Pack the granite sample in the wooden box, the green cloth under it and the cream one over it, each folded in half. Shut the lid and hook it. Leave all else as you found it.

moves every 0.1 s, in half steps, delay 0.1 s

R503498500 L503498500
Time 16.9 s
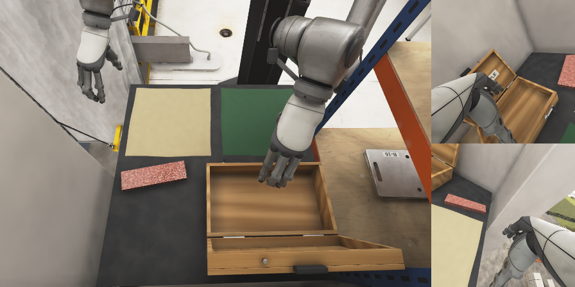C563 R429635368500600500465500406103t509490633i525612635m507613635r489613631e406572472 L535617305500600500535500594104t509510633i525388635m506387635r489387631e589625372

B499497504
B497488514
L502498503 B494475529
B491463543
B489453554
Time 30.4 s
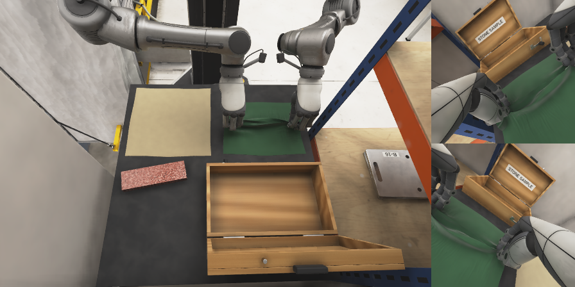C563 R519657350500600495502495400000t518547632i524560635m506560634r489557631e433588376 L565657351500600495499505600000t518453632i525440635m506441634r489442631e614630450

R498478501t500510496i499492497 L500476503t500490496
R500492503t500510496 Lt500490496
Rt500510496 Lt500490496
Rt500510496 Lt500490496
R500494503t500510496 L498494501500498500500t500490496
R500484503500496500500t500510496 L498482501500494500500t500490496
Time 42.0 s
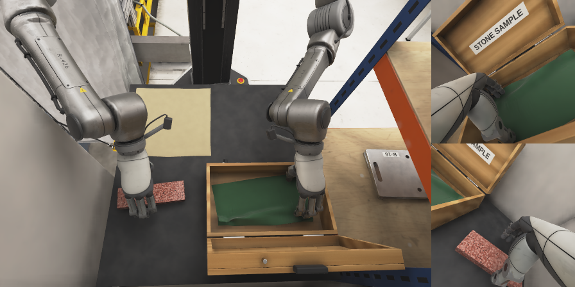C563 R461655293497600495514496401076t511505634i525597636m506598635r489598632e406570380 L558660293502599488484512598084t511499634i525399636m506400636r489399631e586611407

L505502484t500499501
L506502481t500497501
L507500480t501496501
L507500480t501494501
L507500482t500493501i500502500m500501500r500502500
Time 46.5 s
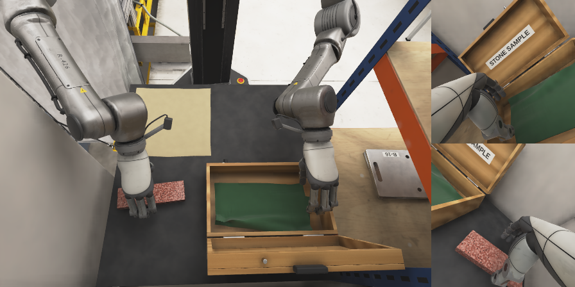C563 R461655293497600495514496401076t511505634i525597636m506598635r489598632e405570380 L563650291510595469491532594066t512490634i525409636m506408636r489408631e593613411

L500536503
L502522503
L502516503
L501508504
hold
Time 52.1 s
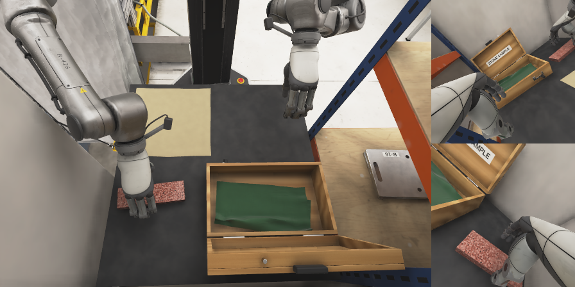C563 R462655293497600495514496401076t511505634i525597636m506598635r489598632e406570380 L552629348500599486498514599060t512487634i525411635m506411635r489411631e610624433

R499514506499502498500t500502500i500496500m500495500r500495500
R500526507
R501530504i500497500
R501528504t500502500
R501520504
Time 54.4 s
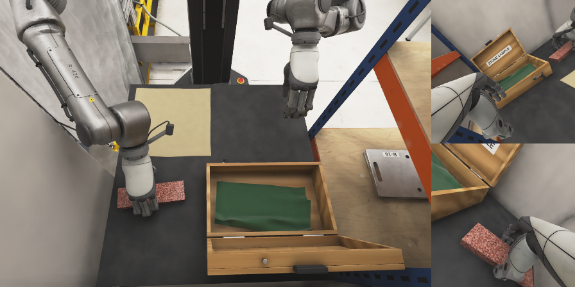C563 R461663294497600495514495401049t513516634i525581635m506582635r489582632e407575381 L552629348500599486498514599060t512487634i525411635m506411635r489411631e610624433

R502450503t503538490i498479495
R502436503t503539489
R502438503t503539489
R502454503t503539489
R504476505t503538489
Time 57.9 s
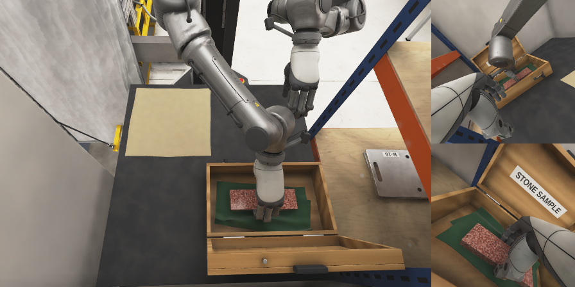C563 R538660290496600496502496400049t513516634i525581635m506582635r489582632e481577376 L552629348500599486498514599060t512487634i525411635m506411635r489411631e610624433

Rt503538490
Rt503538490
R496498505t502529494i499484497m500491498r500495499
Rt500510499i500495499m500497499r500498500
Rt500499500i500501500m500501500r500501500
hold
Ri500501500m500501500r500501500
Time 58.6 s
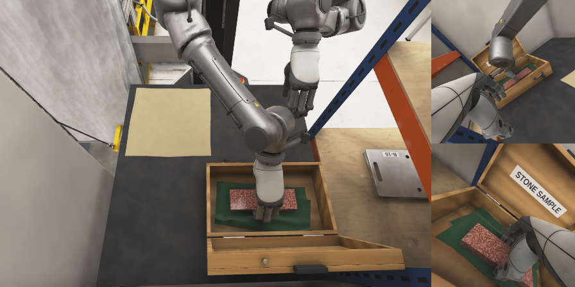C563 R538661290496600496502496400052t513514634i525582635m506583635r489583632e482578376 L552629348500599486498514599060t512487634i525411635m506411635r489411631e610624433

Rt500500499m500501500r500501500
Rt500498500i500503500m500503500r500503500
Rt499495500i500507500m500506500r500506500
Rt499496500i500508500m500506500r500506500
Rt500499500i500504500
R496494505t500502500m500501500
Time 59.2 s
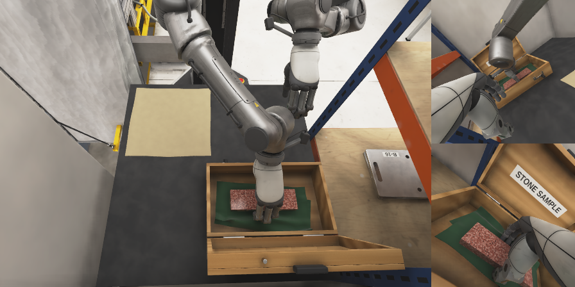C563 R538661290496600495502496400063t512510634i525590636m506589636r489589632e482578376 L552629348500599486498514599060t512487634i525411635m506411635r489411631e610624433

R496482505i500499500
R495464504
R495434504
R492410506t500502500i500498500m500499500r500499499e453462477
R478400517t500504500
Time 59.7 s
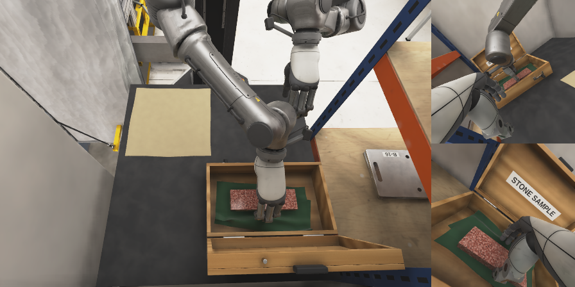C563 R537654290496600495502495400062t512512634i525590636m506590635r489590632e477574373 L552629348500599486498514599060t512487634i525411635m506411635r489411631e610624433

R458410531t500501500i500499500 L497498502
R434444549 L485502504
R414476562503500498500 L470506507502500499500
R404496569 L444512509503500500500
R401500571 L423518510504500499500
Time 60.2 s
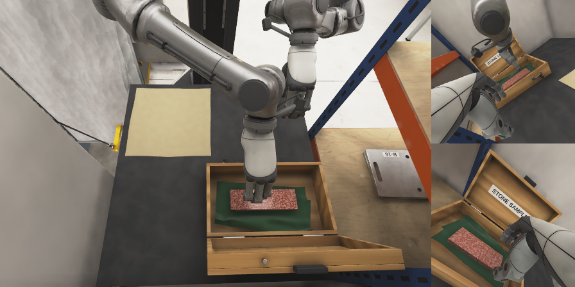C563 R526637298497600494502494400059t512513634i525589636m506589636r489589631e451564367 L550630348500599486498514599060t512487634i525411635m506411635r489411631e608625432

R402502570e392498515 L406524515506500501500e435510473
R404502569504500499500 L400524517506500501500
R405502570 L398526516506502501500
R405502570 L398526516507502500500
R405502570 L398526516e435494469
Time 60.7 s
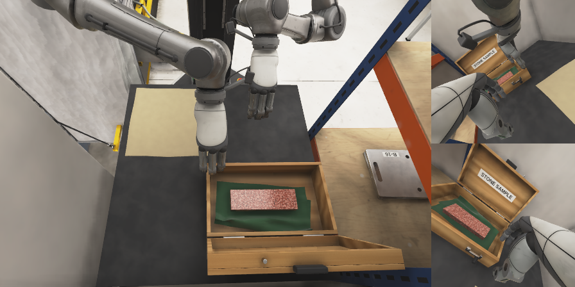C563 R501637315499600495502495400059t512513634i525589636m506589636r489589631e422561372 L527636351500600491498509600060t512487634i525411635m506411635r489411631e591628427

R405502570 L398524516506500501500e456472451
R407502569504500499500 L402528515506500501500e459468451
R408502571 L406532515506500501500e445482469
R408502571 L421542514
R408500571 L441550511504502502500
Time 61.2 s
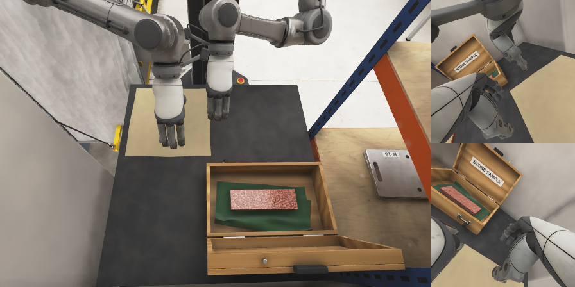C563 R477638333499600496502496400059t512513634i525589636m506589636r489589631e398557383 L500644355501600496498504600060t512487634i525411635m506411635r489411631e576624418

R407500569503502500500 L466558508
R410506570 L485562506
R416520565503500500500 L496552505
R426534558 L501536502
R444548542502500499500 L501518502
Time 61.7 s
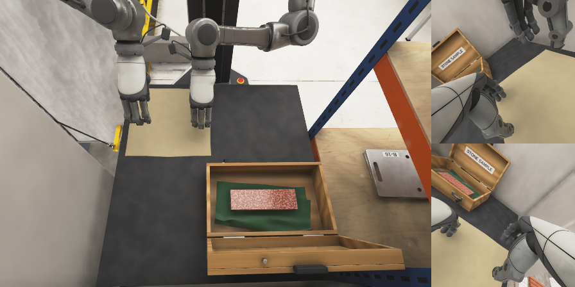C563 R454640350500600497501497400059t512513634i525589636m506589636r489589631e378552400 L491658357500600498499502600060t512487634i525411635m506411635r489411631e569627421

R463560527
R482568516
R492568509 L503498500
R499556506
R501540504
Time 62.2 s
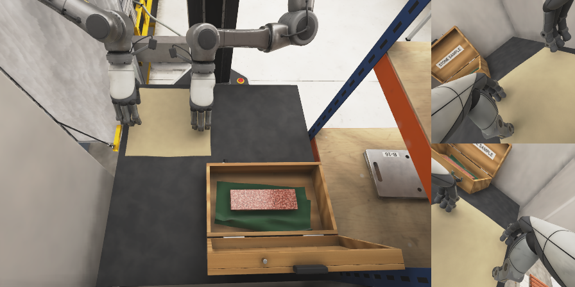C563 R444655356500600498502498400059t512513634i525589636m506589636r489589631e374558406 L491661357500600498499502600060t512487634i525411635m506411635r489411631e570628422

R502520503
hold
hold
hold
R506506501 L504508502e502496496
R507514500 L504516502e503498498
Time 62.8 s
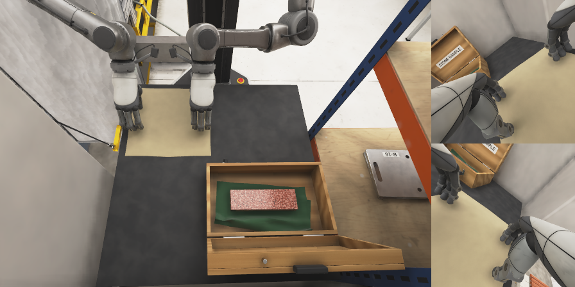C563 R444661356500600498501498400059t512513634i525589636m506589636r489589631e374562405 L491661357500600498499502600060t512487634i525411635m506411635r489411631e570628422

R506516501 L506516501
R504510502 L504510502
hold
hold
R501504502
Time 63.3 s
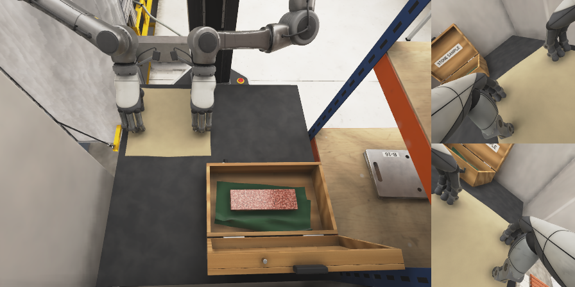C563 R445663356500600498502498400059t513513634i525589636m506589636r489589631e375564405 L491663357500600498499502600059t513486634i525411635m506411635r489411631e570628422

Lt500501500
Rt500501500i500498500m500498500r500498500 Lt500499500i500502500m500502500r500502500
R500504500t500504500r500495500 L502504499t500496500m500501500r500505500
R502504499t501511499i499494499m500497499r500494500 Lt501489500i500505500m500503500r500505500
R502504496t501519498i499491499m500495499 L502506496t501482498i500508499m500505499r500504500
R501504494t501520498i499492499m500495499 L502506493497500500500t501480497i500509499m500505499
R501504492t501519498i500493500m500495500r500497500 Lt502480497i500507499m500505499r500503500
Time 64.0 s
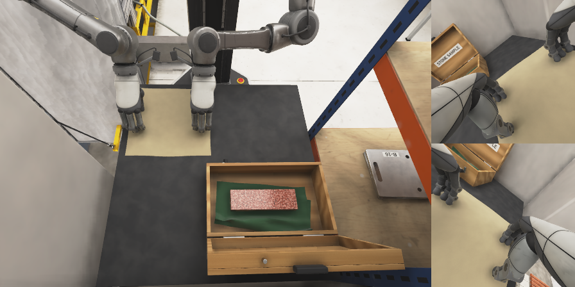C563 R445664356500600499502499400052t513516634i524582635m506586635r489583631e376564404 L491663357500600499499501600054t513485634i525417635m506414635r489416631e570628422

R501504492496500501500t501513498m500495500r500495500 L502506493t501484498i499506500m500506500r500505500
R501504492t501514498i500496500m500495500r500495500 L502504493t500488498i499506499m500506500r500506500
R501504492t501516497i500495499m500495499r500495500 L504504495t500492499i500506500m500506500r500506500
R501504492t501517497i500495499m500496500r500496500 L502504496497500500500t499496500m500505500r500506500
R501504492t501515497i500495499m500496500r500496500 L502504496t499497500i500504500m500504500r500505500
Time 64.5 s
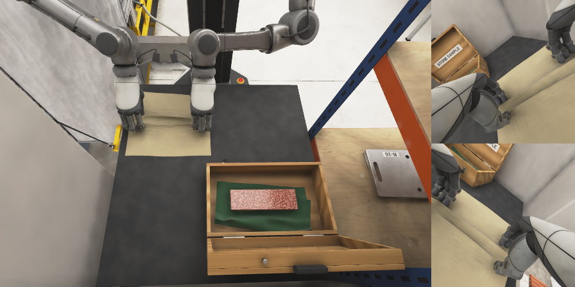C563 R445664354500600498502498400033t515526633i524573634m506578634r489577631e376564404 L491664355500600497499503600023t516464631i524427634m506422634r489423631e570627421

R502502496496500498500t500509498i500496499m500496500r500496500 L503504498t499499500m500504500r500505500
R502502496t499506499i500496500m500496500r500496500 L504504495t499500500r500504500
R502502496497500500500t499503500r500496500 L504504495t499500500
R502500496t499503500i500498500m500497500r500496500 L504504495t499498500m500501500r500502500
R502502496t499503500i500498500m500497500r500496500 L504506495497498500500t500492499i500504500m500502500
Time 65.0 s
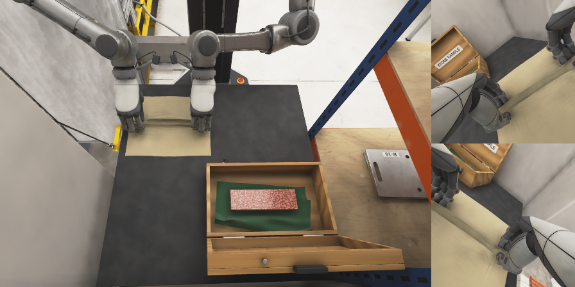C563 R445664352500600496502496400010t517541631i524566633m506571634r489571631e376565404 L491664353500600496499504600021t516466632i524430634m506428634r489430631e570627421

R502502496498500501500t499504499i500498500m500497500 L504506495t500488497i500505499m500503499
R502502496t499505499i500498500m500497500r500498500 L505506494497500500500t501486497i500505499m500503500r500501500
R501502494t499506499i500497500r500498500 L504506492t501487497i500504499m500504500r500502500
R500502493t500507498m500497500r500498500 L502504493t500494498r500503500
R500502493t500507498i500497500r500497500 L504502495t499496499i500502500m500502500r500503500
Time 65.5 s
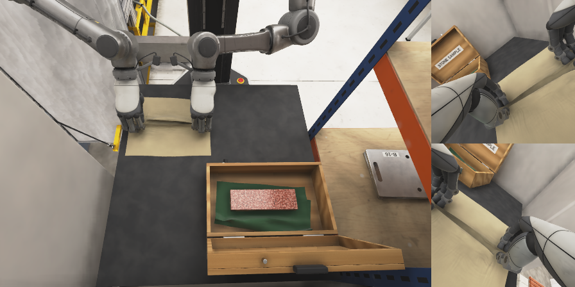C563 R445664351500600495502495400006t517542631i524562633m506567633r489566631e376565403 L491664352500600495499505600004t518455630i524437633m506433633r489432631e570627421

R502502493t500506498i500497499m500497500 L504502495t499495499i500502500m500502500r500503500
Rt500506498r500497500 L502502493t499495499
R501502494t500507498 L502502493t500494498i499503499m500502500r500502500
R502502493t500507498m500499500 L502504493t500493498r500502500
R501502492t500507498i499497500 L502504493t500493498m500502500
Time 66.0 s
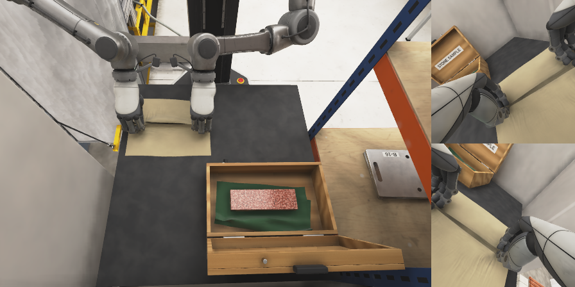C563 R445664350500600495502495400001t518544631i524560633m506563633r489562631e377565403 L492664351500600495499505600002t518455631i524439633m506436633r489436631e569626420

R501502492t500507498m500499500r500499500 L502504493t500493498i500503500
Rt500508498i500496499m500499500 Lt500492497r500501500
Rt500509497i500496499m500498500r500498500 L502504496t500492497i500504499m500501500
Rt500509497 Lt500491497m500502500r500502500
Rt500509497i499495499m500498500 Lt500491497
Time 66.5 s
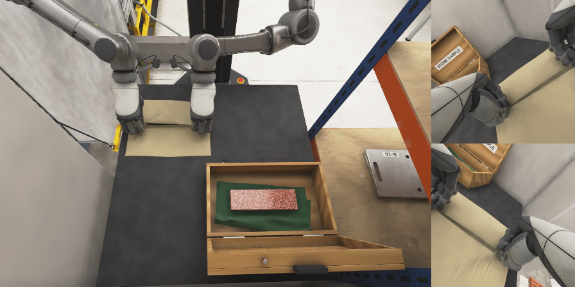C563 R445664349500600495502495400000t518545632i524559634m506561634r489560631e377565403 L491664350500600495499505600000t518455632i524440633m506438634r489439631e569626420

Rt500510497r500499500 Lt500491497i499504499
Rt500510497 Lt500490497
Rt500511496i500495498m500498499r500498500 Lt500490497
Rt501511496i500494498 Lt500490497i500505499m500502500r499501500
R499502498t501511496 L503502498t500490496
R499500498t501511496 L503500498t500489496i500506498m500503499r500502500
R500496500t501511496 L503498500t501489496i499506498
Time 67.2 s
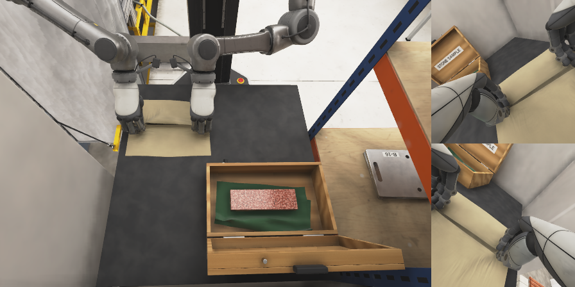C563 R445664349500600495502495400000t518545632i525559634m506560633r489558631e377565403 L492664350500600495499505600000t518455632i524440634m506439634r488441631e569626420

R500494500t501511496 L501496502t501489496
R501490502t500511496m500498500 L501490502t500489496
R501482502t500511496 L502482503t500489496
R502468503t500511496 L502470503t500490496
R502458503t500511496r499499500 L502458503t500490496r500501500e501486484
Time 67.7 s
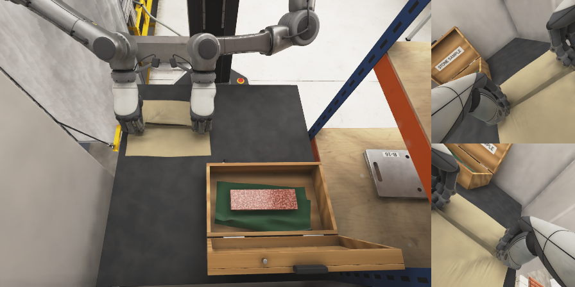C563 R445662348500600495502495400000t518546632i525559634m506559634r489557631e377564403 L492662349500600495499505600000t518454632i524440635m506440634r489442631e569626419

R501454502t500511496i498493497m500498499 L501454502t500490496i499507497e499484481
R501458502t500511496 L501458502t500490496e498486484
R502474503t500511496 L501474502t500490496
Rt500511496 Lt500490496
Rt500511496 Lt500490496
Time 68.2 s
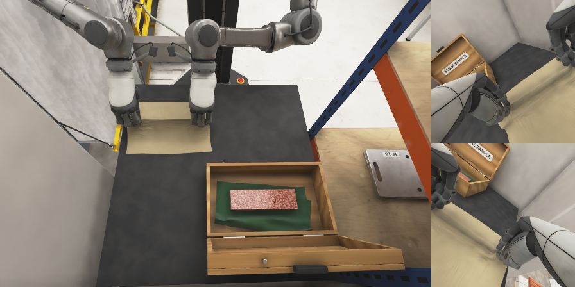C563 R445653349500600495502495400000t518546632i525560635m506559634r488557631e375558404 L492653349500600495499505600000t518454632i524440634m506440634r489443631e569623416

Rt500511496 Lt500490496
R501496502t500511496 L501496502t500490496
R501484502499496498500t500510496 L501484502500494500500t500490496
R501464502499490498500t500510496m500497499 L502464503500488500500t500490496
R506434501500478500500t500510496 L502434503500478500500t500490496
R513412500500470500500t500511496e489430516 L507410502499470498500t500490496
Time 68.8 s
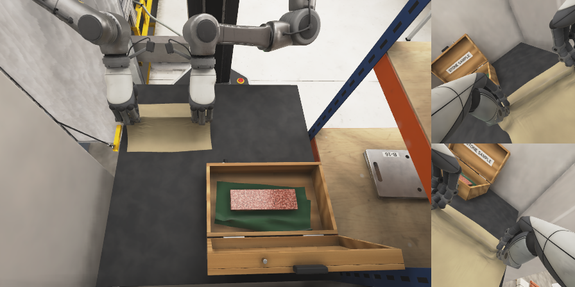C563 R445648348501600495506495400000t518547632i525560635m506559634r488557631e374555405 L492648349500600495493505600000t518454632i524440634m506440634r489443631e568623416

R538404497497468500500t500511496i499491497e501434502 L532404499499468498500t500490496
R567414493499472498500t500511496r500499500e517454480 L560416493499472498500t500490496
R595442487499480498500t501511496e537488453 L590442488497480500500t500490496
R610468483499488498500t501511496m500497499e554516435 L608468485496486498500t500490496e565498494
R616486486497492500500t501511496e567530426 L617486483t500490496
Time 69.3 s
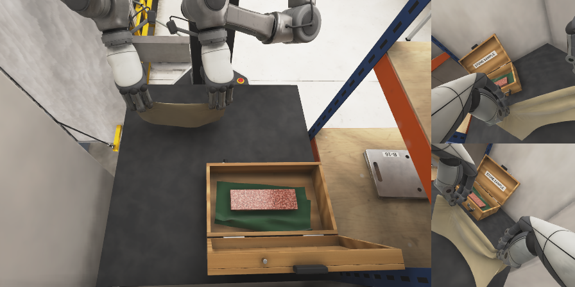C563 R460629346502600494529493404000t518547633i525560635m506559634r488556631e376542403 L505629347501600494471507595000t518454632i524440634m506440634r489443631e566618412

R616490486497494500500t501511496i498491497 L617490483499494498500t500490496e591498502
R616488486497496500500t501511496m500496499 L616490486499496498500t500490496e594490510
R616490486496496498500t501512496r500499500 L615492487498496497500t500490496e589492516
R614492483496496498500t501512495 L615492484496494498500t500490496e583492521
R612494477496494498500t501513495i498490497m500496498 L614492475496494498500t500490496e578490522
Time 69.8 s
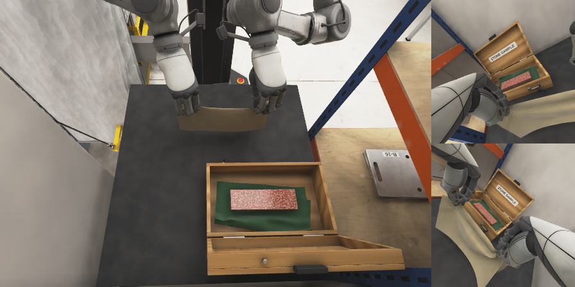C563 R490627341503600492533491406000t518546633i525560635m506559635r488555631e395549384 L535627343503600492467509594000t518454632i524440634m506440634r489443631e589618414

R607494463493494498500t501513495r500499500 L609494462495494496500t500490496e569484516
R595496447490492497500t501513495 L595498447492492496500t500490496e552480506
R567498423489490496500t501514495i498490496 L564500422489488496500t500490496e522476486
R533506403487488492500t501514494 L533506403486488495500t500490496e492474469
R507518395484490492500t501514494 L510516396485490494500t500490496
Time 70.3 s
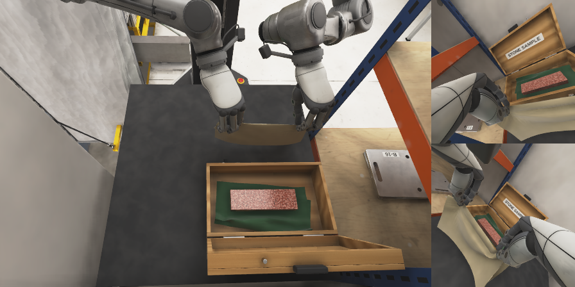C563 R513626327506599486539485409000t518546633i525559636m507558635r488554631e416554373 L558627328506599486460515590000t518454632i524440634m506440634r489443631e604614417

R497530398484492492500t501514494m499495498 L501528400484494492500t500490496
R496542408484496492500t501514494 L498542410484496492500t500490496
R497552415484498492500t501514494 L498552417482498493500t500490496
R499556421484500492500t501514494 L500554423484500495500t500490496e461490477
R495554426485500494500t501514494 L499554428486500495500t500490496e461486477
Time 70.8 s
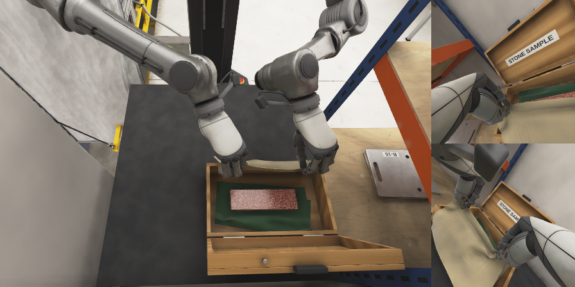C563 R514636302513596475543472414000t518546633i525559635m506558635r488554631e422562371 L559636303514596475457528586000t518454632i524440634m506440634r489443631e595610409

R496550434489500496500t501514494 L498550434489500496500t500490496
R495548439492502496500t501514494 L499548441490502497500t500490496
R494546442492502496500t501514495 L500544443492502499500t500490496
R494544445493500498500t501514495 L499544446493500498500t500490496e439472471
R495536454494500499500t501514494 L499534456t500490496
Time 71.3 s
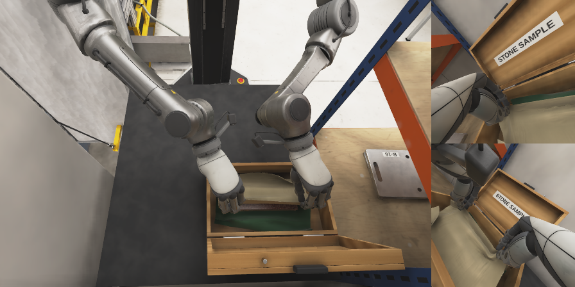C563 R515649285516594469541465416000t518546633i525559635m506558635r488554631e433572371 L560649285516594469458535584000t518454632i524440634m506440634r489443631e584606403

R495524466494500499500t501514494 L499522468494500499500t500490496
R494512485t501514494 L498512487t500490496
Rt501514495 Lt500490496
R498498504t501514495 Lt500490496
Rt501514494 Lt500490496
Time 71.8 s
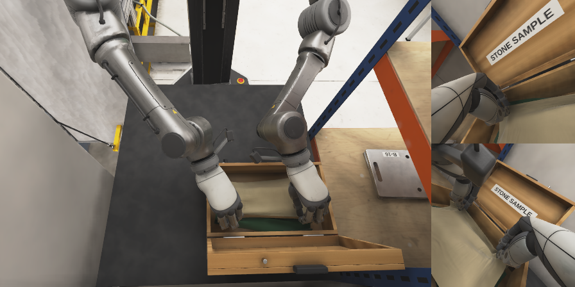C563 R514654278517593466541462417000t518546633i525559635m506558635r488554631e441574370 L560654279517593466458538583000t518454632i524440634m506440634r489443631e575603399

Rt501514494 Lt500490496
Rt501514494 Lt500490496
Rt501514495 Lt500490496
R497498510t501514495 L501496504t500490496
Rt501514494 Lt500490496
Rt501514494 L501496504t500490496
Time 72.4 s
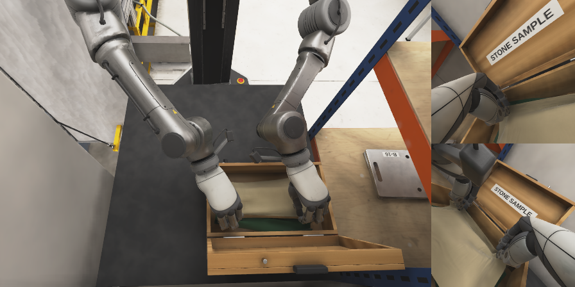C563 R514654278517593466541462417000t518546633i525559635m506558635r488554631e441575370 L560654279517593466458538583000t518454632i524440634m506440634r489443631e575603399

Rt501514494 Lt500490496
Rt501514495 Lt500490496
Rt501514495 Lt500490496
R498498507t501512495i499491496m500497498r500501501 Lt500492497i499506498m500501500r500499500
R499498508t499502498i499498498m501503499r500507501 L500496507t499500500i500500499m500497501r500494500
R497498510t498490500i500507499m501510500r501508499 Lt498511502i500493501m500491502r500492500
Rt497485501i500511500m500512501r501512500 L500496507t497516502i500490501m500490501r500491499
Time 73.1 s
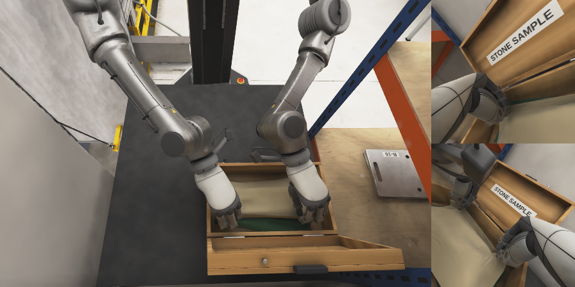C563 R513654278517593466541462417000t518546633i525560635m506559634r488556632e440575370 L560654280517593466458538583000t518454632i525439634m506440634r489441631e576603399

R497496510t497485502i500511501m500509501r500509500 L498496507r500491500
R498496511t499492501i500505501r500508500 L496496508m500497500
R498496511 L497496510
R500496510 L497494510
R499496508 L499494508
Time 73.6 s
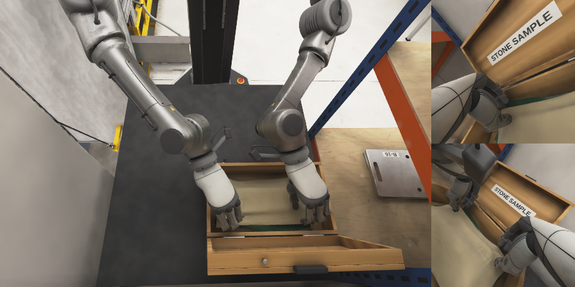C563 R513654280517593466541462417024t515530634i525571636m507571635r489570631e438575371 L559654281517593466458538583024t515469634i525429635m506430635r489429631e577604400

R500496510 L498494507
R498490511 L499486508
R500478513 L500466513
R499460516t500497500i500503500m500503500r500503500 L501444519t500503500i500497500m500496500r500497500
R499438523t499494500i500506500m500506500r500507500 L500426527500502500500t499506500i500493500m500493500r500493500
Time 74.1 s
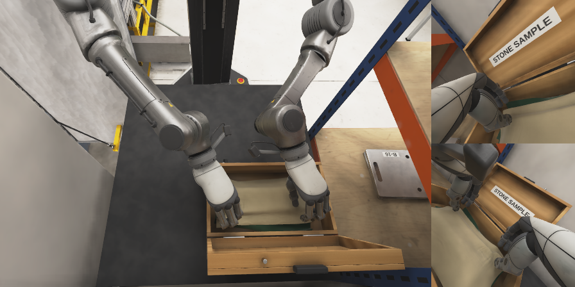C563 R512652281517593466541462417024t515530634i525571636m507571635r489571631e435575371 L559650282517593466458538583024t515470634i525429635m506430635r489429631e580604401

R495426536503504500500t500498500i500502500m500502500r500503500 L491412524497506500500t500502500i500498500m500497500r500497500e538484497
R481426554506510501500t499497500i500503500m500503500r500504500 L478402507493514498500t499504500i500497500m500497500r500496500e529472489
R462440570508518501500t499495500i500506500m500506500r500505500 L465398483488522497500t499506500i500495500m500495500r500495500e515464479
R444462579512524503500t499492500i500509500m500509500r500508500 L456404468484528495500t499509500i500491500m500491500r500491500e503462478
R432476580516530505500t499493500 L452406459482530496500t498510500i500489500m500490500r500490500e497458475
